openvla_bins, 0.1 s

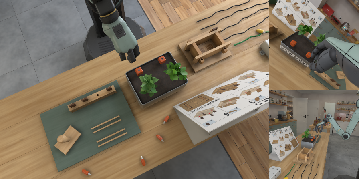R -24 -152 779, 4 28 96, 52 81 -26, 22, tips 19 36 149, 31 77 150, 8 76 149, -13 48 80. Camera 904, -4 -28 -96

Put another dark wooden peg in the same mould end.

116 143 132 128 128 128 48 128 128 128 128 128 128 128 128 128 128 128 128
